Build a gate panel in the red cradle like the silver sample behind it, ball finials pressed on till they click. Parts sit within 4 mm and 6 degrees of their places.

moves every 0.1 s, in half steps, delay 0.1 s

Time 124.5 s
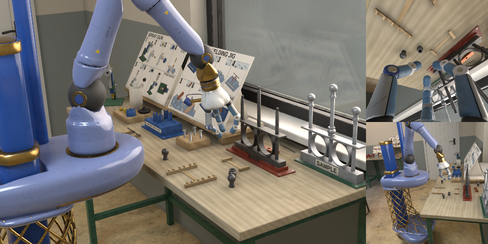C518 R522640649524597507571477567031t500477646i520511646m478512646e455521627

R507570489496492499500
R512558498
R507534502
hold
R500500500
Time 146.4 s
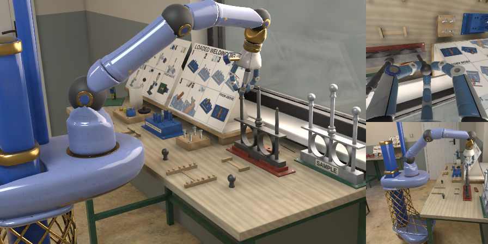C518 R540615701480596521507480598024t500479646i516509646m483510646e489547638

R487466491509500487500t500494500i507504500m493504500
R485460492507500489500i507504501
R478454490504500493500t500496501
R465448487501498496500
R450450486497496497500
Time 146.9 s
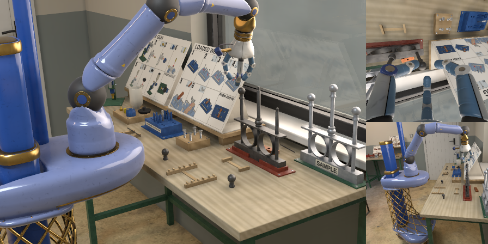C518 R535604698489596526504474597038t500473647i523513646m476514646e478535632

R433468485494492495500
R415490488492488494500e435452484
R398516488489486493500
R385536491488484493500
R381552492486484494500
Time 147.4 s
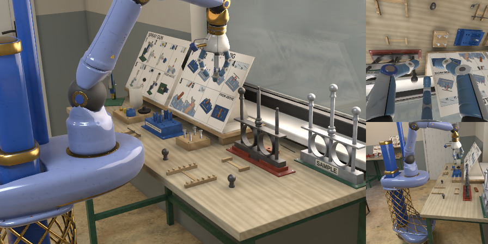C518 R511604695493598518493482598039t500472647i523514646m476514646e459522629

R383562493485482492500
R392572495488482493500
R396580495488484495500
R405590495488486495500
R415594496488488495500
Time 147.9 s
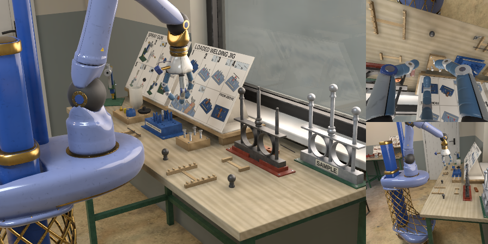C518 R483625693499600505478495597039t500472647i523514646m476514646e444517635

R435602499491490497500i501500500
R456602500496492499500
R475592501
R489572499500498500500
R498540499
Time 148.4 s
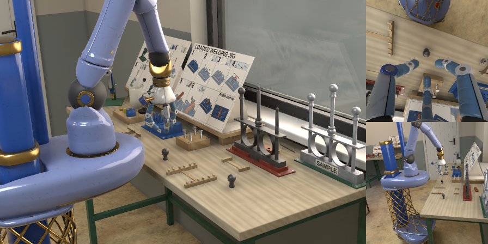C518 R473650693500600500472500596040t500472647i524514646m476514646e459523643

R500512500
hold
hold
hold
hold
R499520496
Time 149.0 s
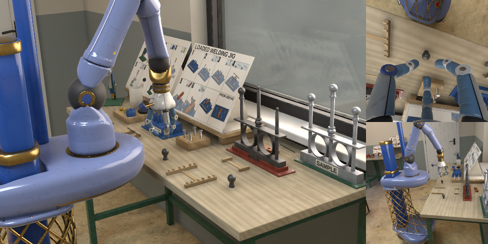C518 R473651693500600501472500596040t500472647i524514646m476514646e460524644

R498542494498502501500
R498558494
R499562496e535532540
R499552498e527528536
R500534500e514518527
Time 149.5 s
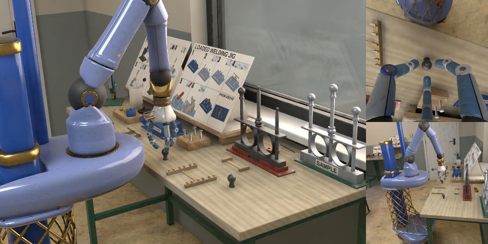C518 R473665691500600500473500596040t500472647i524514646m476514646e468531653

R500516500e505508515
Re499502504
hold
hold
Rt500503500i498499500m502499500
Rt500505500i496498500m503498500
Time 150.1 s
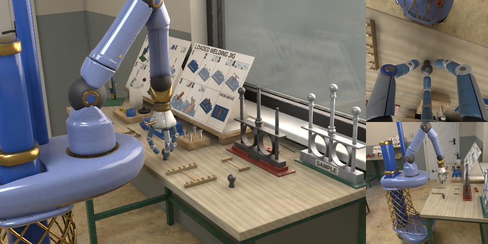C518 R473667691500600500473500596040t500472647i524514646m476514646e469532655

Rt500505500m503498500
Rt500505500i496498500m503498500
Rt500505500i496498500m504498500
Rt500505500i496498500m503498500
Rt500505500i496498500m504498500
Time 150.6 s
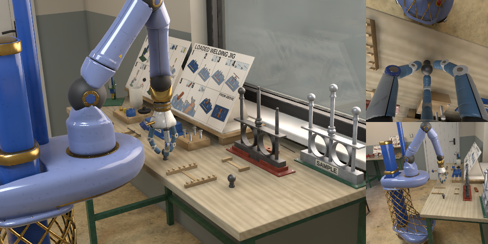C518 R473667691500600500473500596027t500480647i519511646m481512646e469532655

Rt500501500i496498500m504498500
Ri496498500m504498500
Rt500505498i495497498m504497498
Rt500514493i486492492m514492492
Rt500522489i477487485m523487485
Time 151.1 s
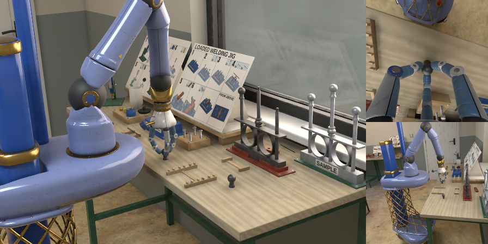C518 R473667692500600500473500596021t500482647i516509647m483510647e469532655

R500496500t500522488i475486483m525485483
R500482500
R500466500t500520489i476485483
R501456498
R504446499
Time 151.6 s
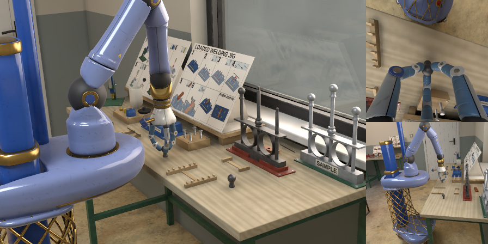C518 R473662692500600500473500596018t500485646i514509646m484509646e466529650

R513428496501502498500
R527412492503504495500
R548400488504506493500
R568398482506510492500
R579402479506512492500i477484483m525486483
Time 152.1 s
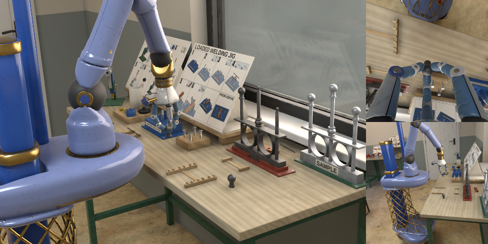C518 R480640690505600502476499597018t500485646i514509646m484509646e449519637

R585402477507512489500
R587404476507512488500
R589406476507512488500
R591410475509512489500
R593412475509512489500
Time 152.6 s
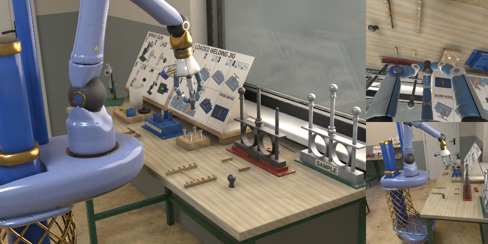C518 R503615684515599508487494599018t500485646i514509646m484509646e436515634

R597414475509514487500
R598420477511514486500
R601424476511514486500
R598432479511512488500
R588448486509510489500
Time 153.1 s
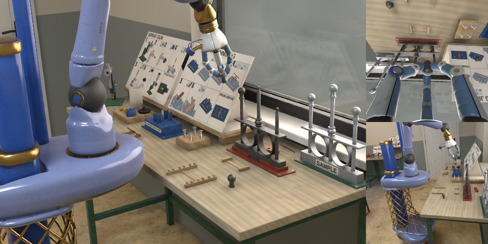C518 R528593678526595515497485599018t500485646i514509646m484509646e444517630

R574470490508508491500e550516479
R563498500507506494500i478484484m525487484
R554522507503504495500
R541538513501502496500
R529542514
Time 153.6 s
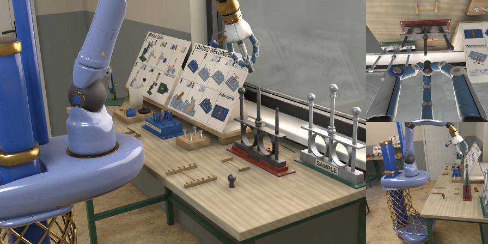C518 R546591677532593518502480598018t500485646i515509646m484510646e457522626

R515528508
hold
R498500501
hold
hold
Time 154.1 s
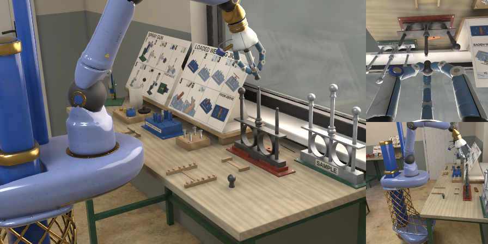C518 R549596679533593518502480598018t500485646i515509646m484510646e460523627

R498504501498502499500
R496508499495504497500
R496510499495504497500
R496508499495502497500
R496508499493502496500
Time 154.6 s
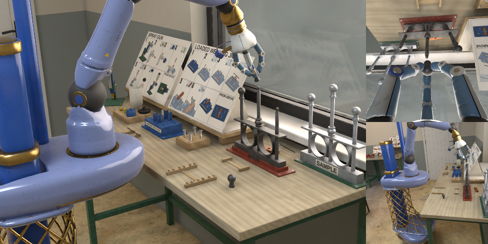C518 R549598679535593514504483599018t500485646i515509646m484510646e459523628

R496510499
R498510499498502499500
R499510496
R497512497
R500510500
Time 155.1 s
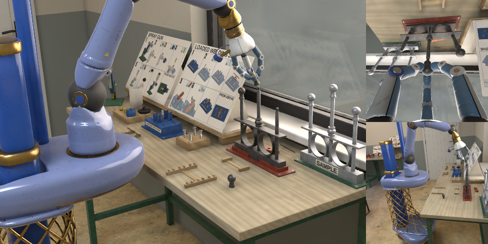C518 R548601678536593511505486599018t500485646i515509646m484510646e459522629

R505508503
R507506504
R507506504
R508504506498500501500t500519489i478483483m525486483
R510504505497500505500
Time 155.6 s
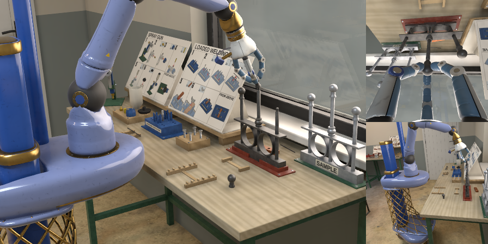C518 R550603679536593511505486599018t500485646i515509646m484510646e461524629

R512500505491500513500
R512498505486500523500
R511498507485500527500
R508500506483500528500
R505502503485500525500
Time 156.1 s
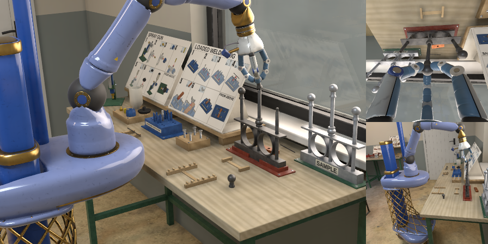C518 R552603680517599500506498600018t500484646i515508646m484509645e474532634

R505504503485500521500
R504506501490502515500
R502508501493500511500
R500508500
R500508500
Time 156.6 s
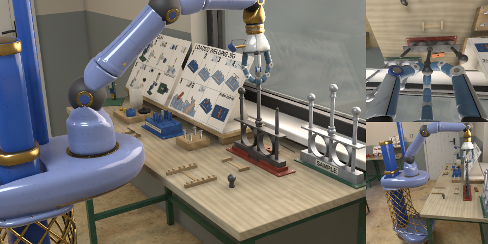C518 R552605680504600492506508600018t500484646i515508645m484509645e482540640

R500508500
R500512500i477485484m524486484
hold
R502500499
hold
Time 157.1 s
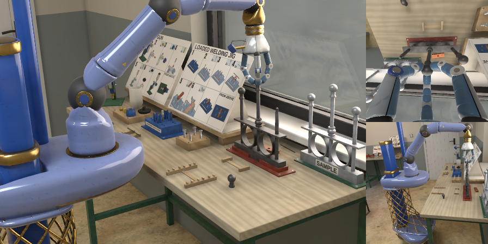C518 R552605680504600492506507600018t500484646i515507645m484509645e482540640

hold
hold
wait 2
R500500500t500515493i484490491m517490491
R500498500t500504498i495497498m505497498
R500494500t500499500i501500500m499500500
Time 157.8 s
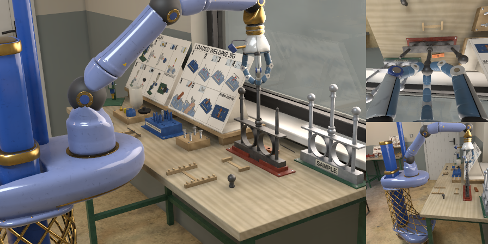C518 R552605680504600492506507600019t500483646i515508645m484509646e482540640

R499490498t500499500i501500500m499501500
R495478497503500495500t500499499i501501499m499501499
R493470496505500490500t500498499i501501499m499501499
R488468493509502487500t500492500i505504500m495503500
R488466493508500485500t500491500i506504501m494503501
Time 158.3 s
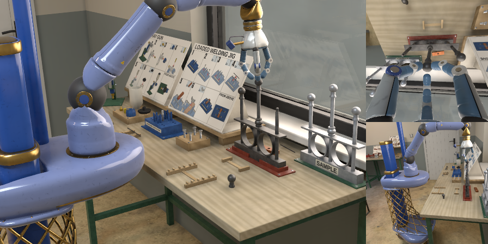C518 R551599680510599496506504600026t500479646i518509645m481511645e477535637

R485458490507500488500i506504501m495503501
R480452487t500497500i504503501
R474452476502504499500m498501501
R471460465502508501500i501501501
R467482451503512503500
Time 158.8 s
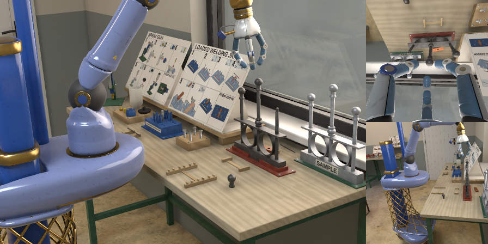C518 R545588675516599499509499600039t500472646i524514646m476514647e466526633

R465510439502518508500
R463542423503524510500
R459564412503528510500
R459580410503528510500
R464592413503528510500
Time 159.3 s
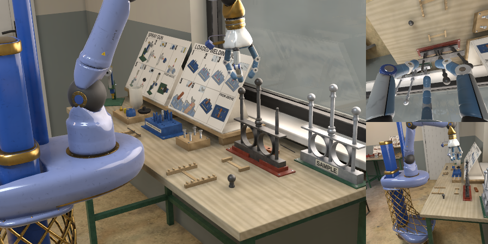C518 R535600654509600499531498595039t500472646i524514647m476514647e455521626

R470598419503528510500
R471602425502526508500
R471608431500522508500e522514470
R475612438500520506500e534520467
R482614453499516504500
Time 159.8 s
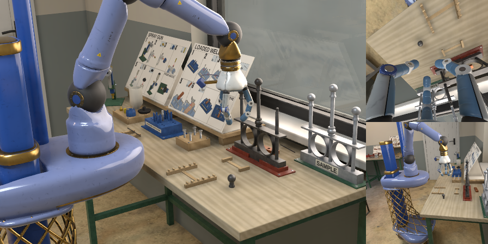C518 R528628635502600500551499586039t500472646i524514647m476514647e459523619

R486614469499512502500
R491596484501506502500
R496574493500502500500
R499540498
R501512502
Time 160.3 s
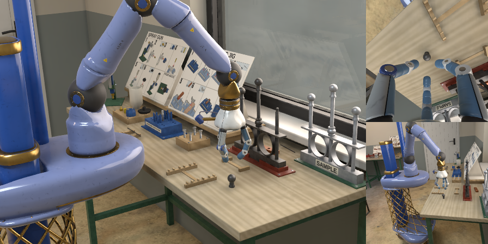C518 R526651630500600500556500583039t500472646i524514647m476514647e470531616

hold
hold
R502522499
R504544501
R504560501
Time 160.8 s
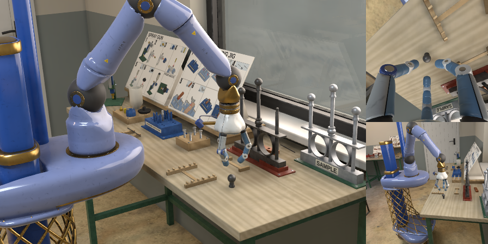C518 R526656630500600500556500583039t500472646i524514647m476514647e473533616

R500562500
R498550501
R500536500
R500518500
hold
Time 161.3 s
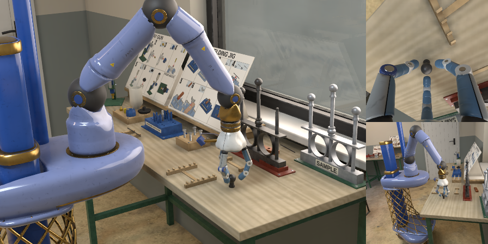C518 R526667630500600500556500583039t500472646i524514647m476514647e480539616

hold
hold
Rt500502501i497499500m503498500
Rt500504501i496498500m505497500
Rt500504500i496498500
Rt500506500i496497500m505497500
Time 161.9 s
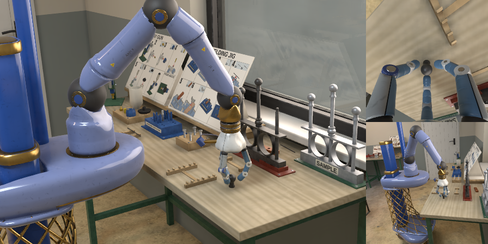C518 R526667630500600500556500583032t500476647i521512647m480512647e480539616

Rt500506500i496497500m505497500
Rt500505500i496497500m505497500
Rt500506500i495498500m505497500
Rt500501500i495498500m501500500
Ri498499500
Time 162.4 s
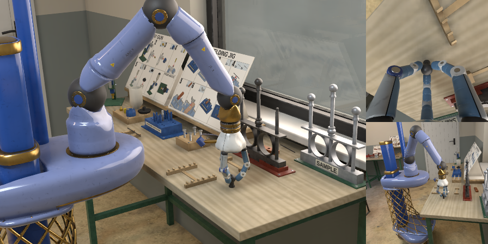C518 R526667630500600500556500583022t500481648i516509647m484510648e480539616

Rt500509496i490494495m512493494
Rt500517492i483490489m520488488
Rt500517491i481489488m521487487
R500496500
R500482500t500516492i482490489m520488488
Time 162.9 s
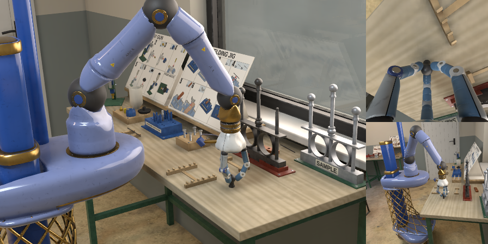C518 R526667630500600500556500583019t500483646i515508646m485509647e480539616

R500466500
R500454500
R502444501t500516492i481489488m521487487
R506426505501496498500t500518491i479487486m523485485
R511406507503492495500t500520489i476486483m526484482
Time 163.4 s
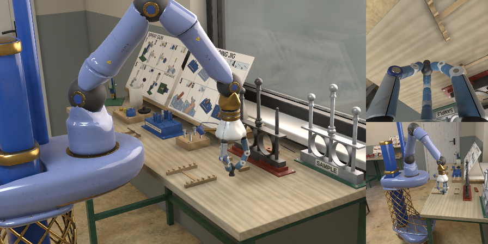C518 R527653631501600500555499583018t500483646i514508646m485509647e472532616

R519390515504488493500t500521488m527484481
R530382524505482490500
R536382531507476488500i476486483
R541384534508474483500
R547388538509472481500e465484502
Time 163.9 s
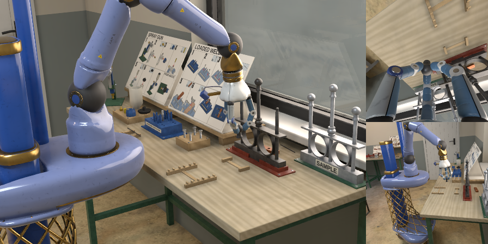C518 R534623638512599506539490591018t500483646i514508646m485509647e457523619

R551394545508470479500e477490501
R558404547506468477500e492496500
R563418550505468475500
R560446547504474478500
R556472542503480482500
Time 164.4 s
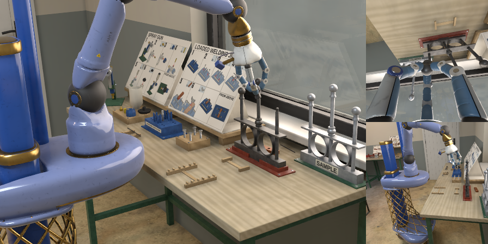C518 R550600650528595516510480598018t500483646i514508646m485509647e456522619

R550508535501486489500
R545534531502492491500
R538546524
R528544517
R515528508
